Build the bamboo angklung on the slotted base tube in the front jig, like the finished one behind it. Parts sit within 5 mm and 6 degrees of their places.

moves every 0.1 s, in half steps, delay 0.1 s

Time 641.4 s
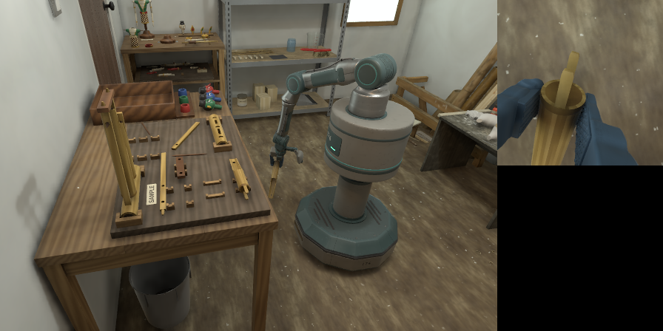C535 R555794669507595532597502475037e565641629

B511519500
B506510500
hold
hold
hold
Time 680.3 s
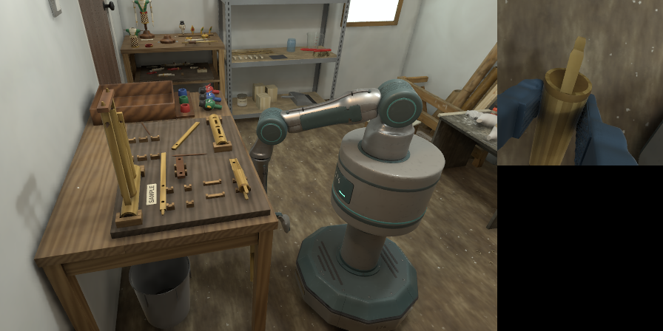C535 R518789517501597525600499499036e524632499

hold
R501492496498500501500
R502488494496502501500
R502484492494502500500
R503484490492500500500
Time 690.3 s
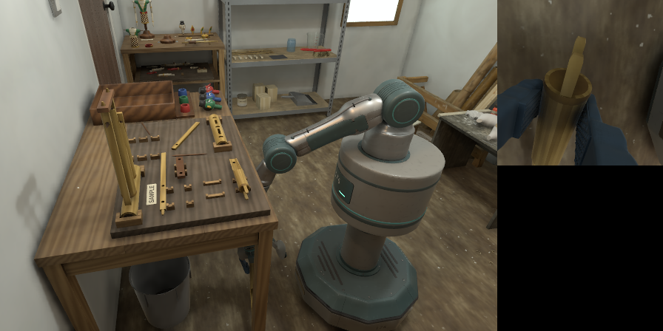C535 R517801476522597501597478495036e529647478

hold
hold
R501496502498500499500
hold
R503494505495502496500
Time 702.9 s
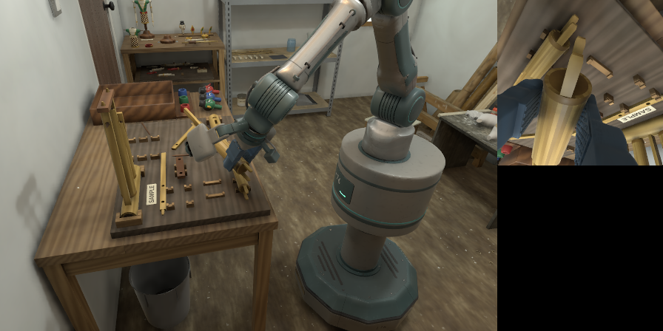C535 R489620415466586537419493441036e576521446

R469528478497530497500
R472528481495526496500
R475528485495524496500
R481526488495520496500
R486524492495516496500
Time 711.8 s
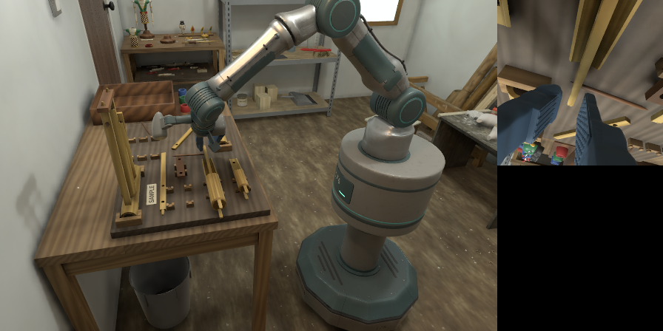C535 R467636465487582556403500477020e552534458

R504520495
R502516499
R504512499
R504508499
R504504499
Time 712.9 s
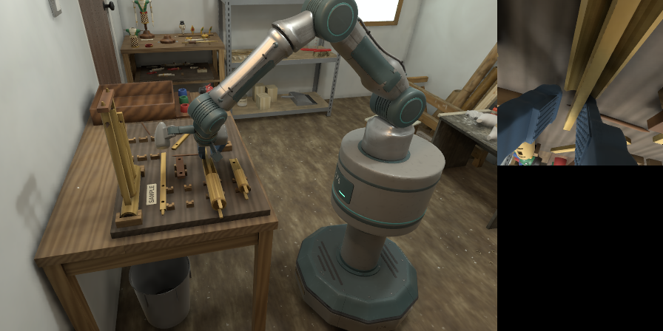C535 R468642464486582555403499477017e550535457

R501496502
hold
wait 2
R501496502
R501492504
R499490510
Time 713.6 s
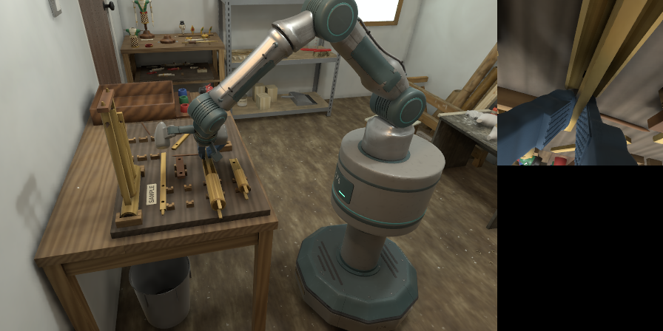C535 R468642464486582555403500477007e550535457

R499488518
R497490526
R494492534
R492494541
R490494549
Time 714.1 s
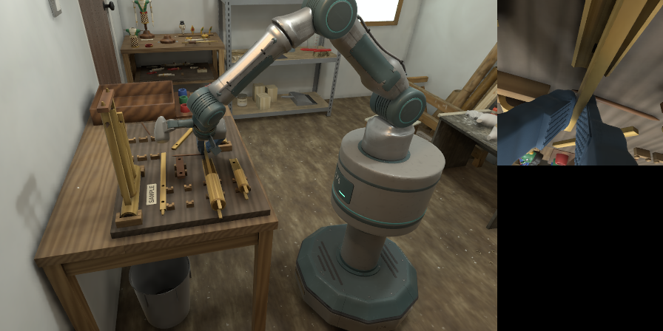C535 R467640470486582555403500477007e551534459

R488496557
R487496561
R486496563
R488496561
R488496555
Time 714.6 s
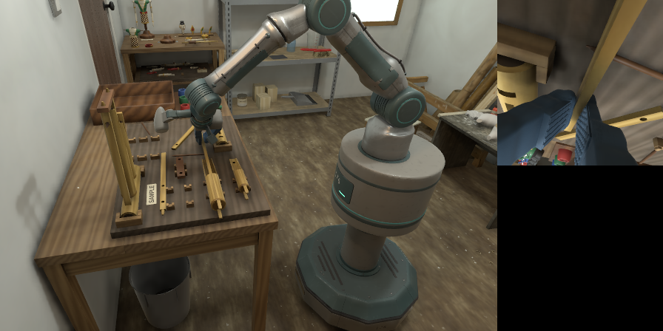C535 R463640485487582555403500477007e549533467

R490494547
R494492534
R496494520
R500496508
hold
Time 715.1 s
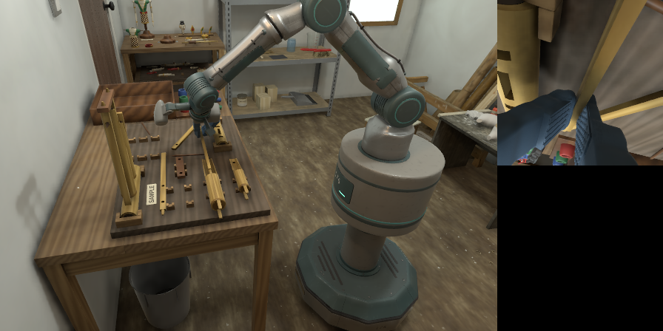C535 R461639494486582555403500477007e548533472

hold
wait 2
R502492501
R501484502
R500468506
R500456508498502499500
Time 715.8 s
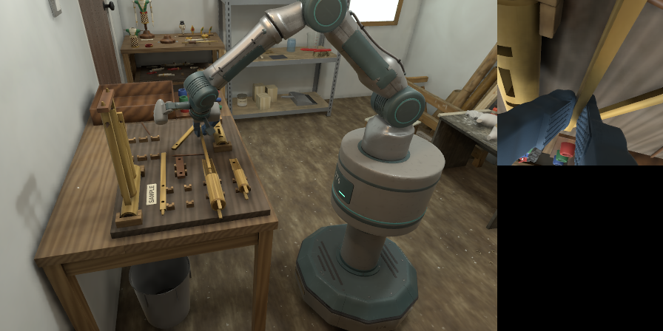C535 R461638494486582555403499477007e549533472

R502448507491504502500
R505450504482508505500
R509462498468512509500
R510474493457516512500
R515482490452520515500
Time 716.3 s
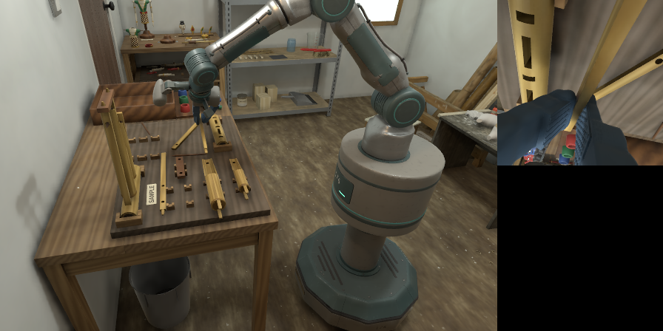C535 R461627495486588545402493482007e554527476

R518484489449520517500
R518486487449522517500
R519486485449522517500
R519486485449522517500
R521486485449524517500
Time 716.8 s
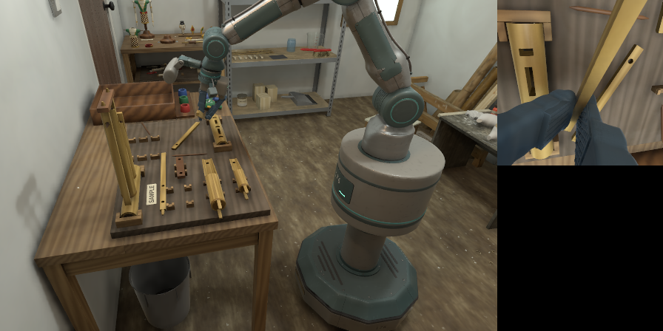C535 R465623491476597503404476511007e567517487

R521486485451526517500
R521486483451526517500
R521486483454528516500
R521486485456530516500
R520488487458532517500
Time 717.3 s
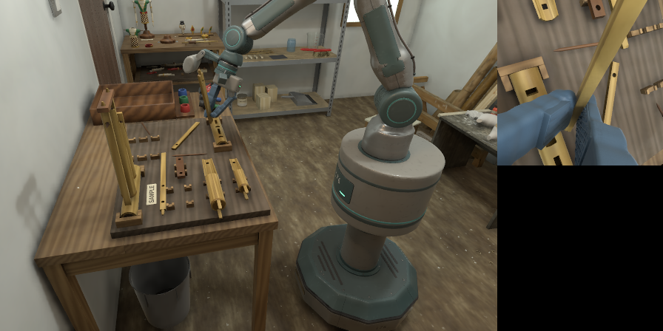C535 R470621488460588474413473542007e575513492

R520490489460532516500
R519492491465534515500
R517494490466534515500
R516496494471536514500
R516498496474538511500
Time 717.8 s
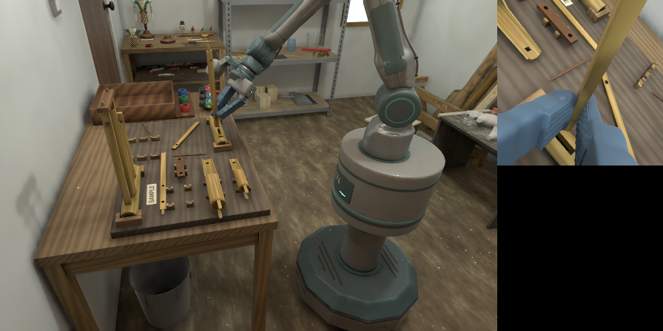C535 R475619486439570462434482573007e582509494

R514500496477540508500
R511502497481540507500
R509504498484540506500
R506506500487538502500
R502504501489528501500
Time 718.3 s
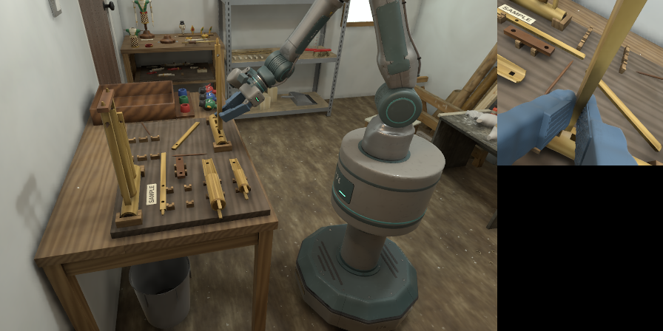C535 R478620485423558474465494593007e586508491

R502502501494518500500
R500500500496510499500
hold
hold
hold
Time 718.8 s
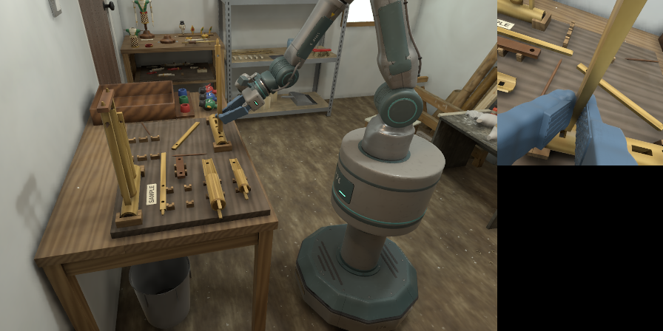C535 R478621485420557484480499598007e586508489

hold
R502500499
R504504499499502502500
R505508497
R505508497
R505508497
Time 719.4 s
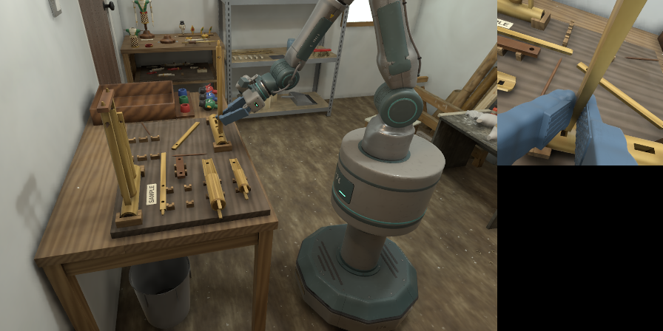C535 R479623485419557484481500598007e585508489

R502508499
R502510499
R502510499499500502500
R502510499
R502510501
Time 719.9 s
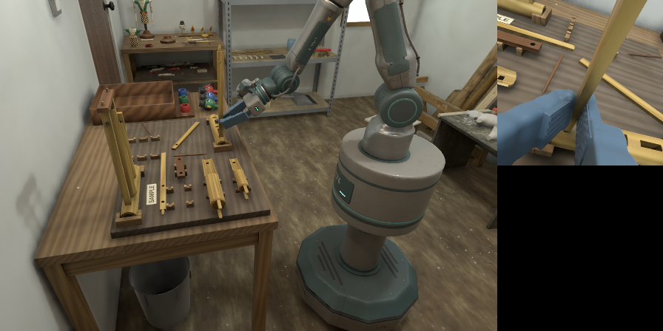C535 R479626485419556484481500598007e582509489

R500508500
R502508499
R502510499
R502510499
R502510501
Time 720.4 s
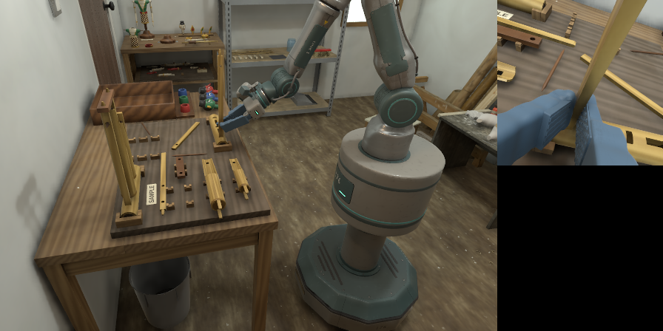C535 R479629485419556484481500598007e579510490

R502508501
R502508501
R502510499
R502510499
R502508499
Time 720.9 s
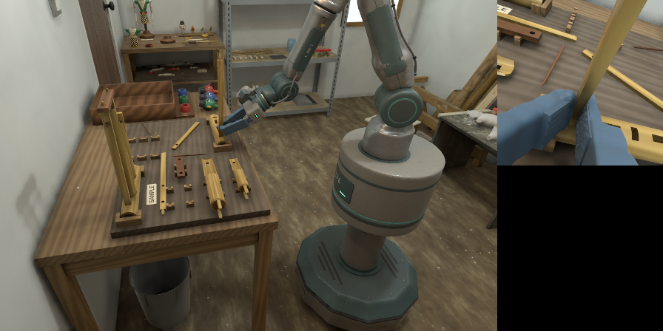C535 R479633485419556484481500598007e575512490

R502506499
R502498499
hold
hold
hold
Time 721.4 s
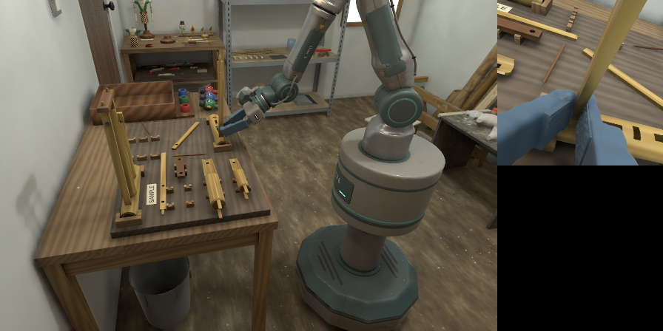C535 R479633485419556484481500598007e575512490

hold
hold
R502498501500500500513
hold
hold
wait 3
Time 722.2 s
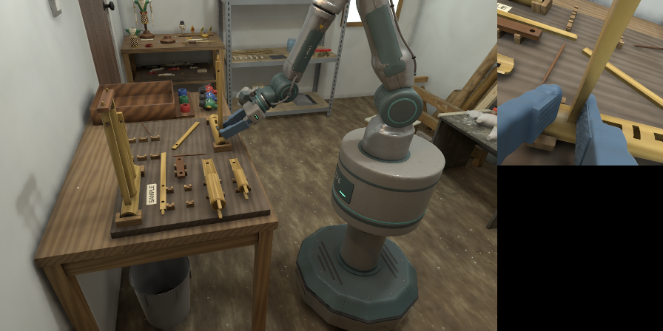C535 R479633485419556484481500598020e575512490

hold
hold
R501496498
R501496496
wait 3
R506496502
R513494506
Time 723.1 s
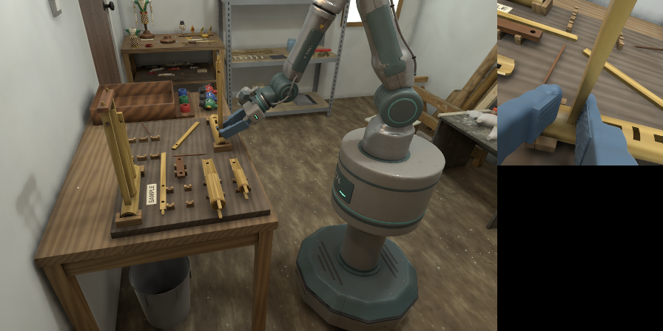C535 R479633485419556484481500598020e575512490

R531490509
R545486511502498501500
R550484508507490504500
R548486501515480506500
R536490490524466511500
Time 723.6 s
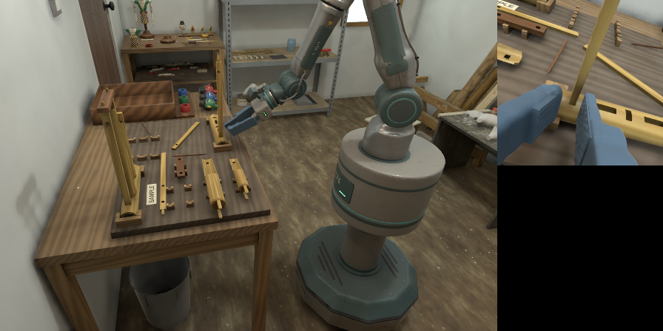C535 R488630487419555482476496597020e583509492

R525492480531454515500
R516494473534448520500
R518496468535448523500
R519496464535448525500
R520496458534448527500
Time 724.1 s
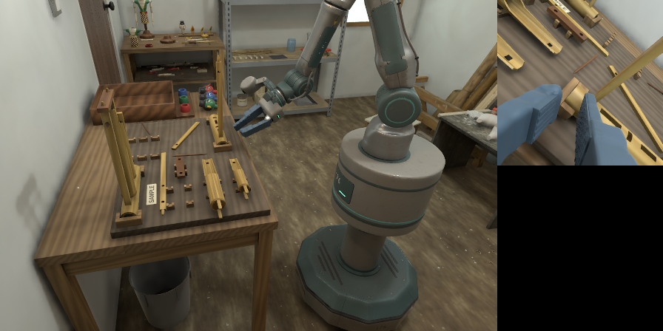C535 R494629481422550463442464573020e581510495

R521496456533448528500
R524498455533450528509
R526496453533452530500
R527496450532452532538
R527496450530450534500
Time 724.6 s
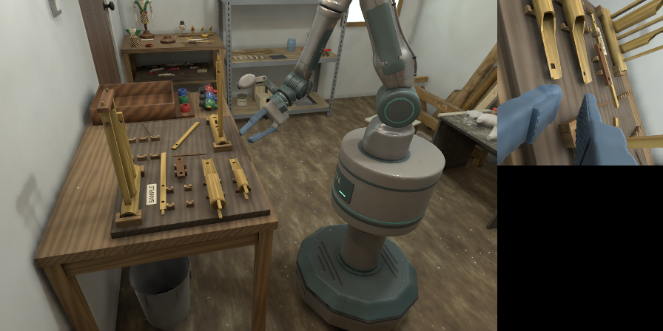C535 R498628471430546446432434532026e579511496

R527498450529450536500
R527498450529450536500
R528498448529452536500
R528498448527450535500
R528500448525450534500
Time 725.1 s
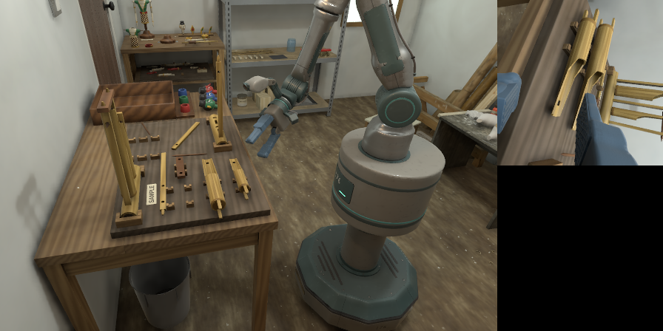C535 R506628456445543428457412479058e576513495

R525500449525450534500
R525502449525448534500
R527502450525448534500
R527504451523448536500
R527504451523448536500
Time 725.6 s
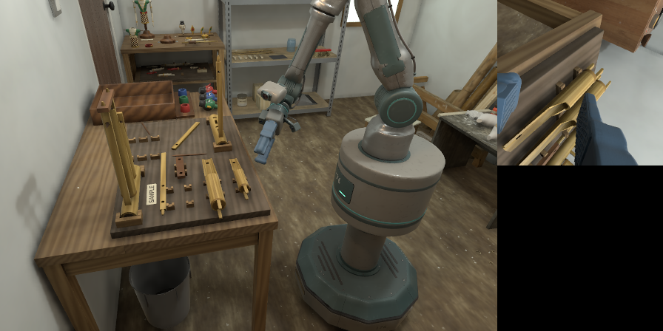C535 R511629444465547419498413451058e574513491

R526504453523448534500
R526504453523448534500
R526504453522446533500
R524504453522446533500
R524506455522446533500
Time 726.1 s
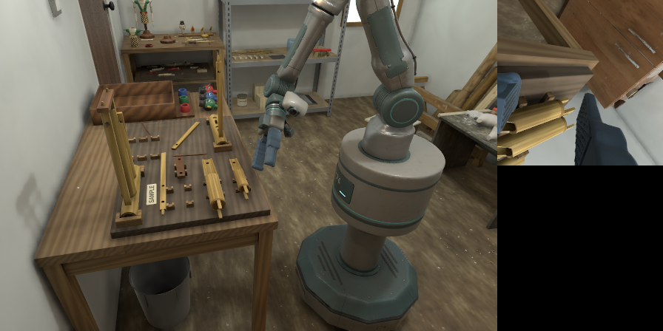C535 R518631432488557418550432446058e574513485

R524506455521446535500
R521506456519448535500
R521506456520448533500
R521508456520446533500
R520508458519446535500
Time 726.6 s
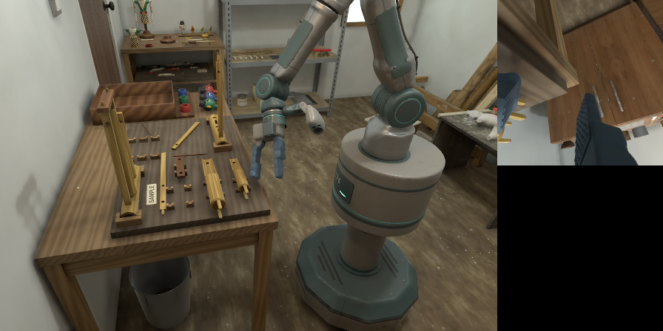C535 R523633420506570429588462470058e576512476

R520508458519446535500
R518506459517448534500
R517506463516452532500
R512504472512464524500
R509502484508476515500
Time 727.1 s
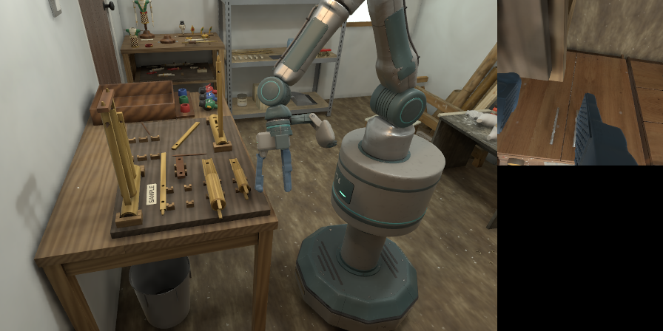C535 R528636408512585448599496516058e580512467

R504500493
R502498499501498502500
hold
hold
hold
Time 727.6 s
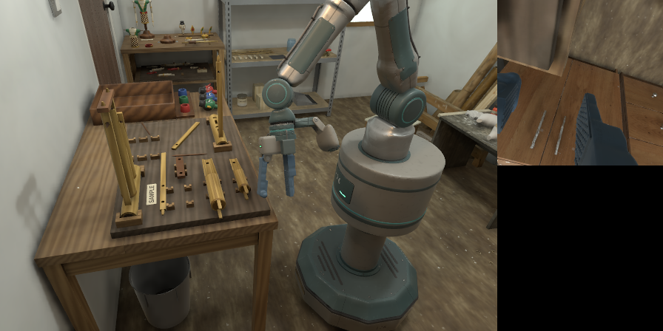C535 R529636407512587452597500523058e581511466

hold
R501498502
R501498504
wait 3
R502494501
R502480501e496486499
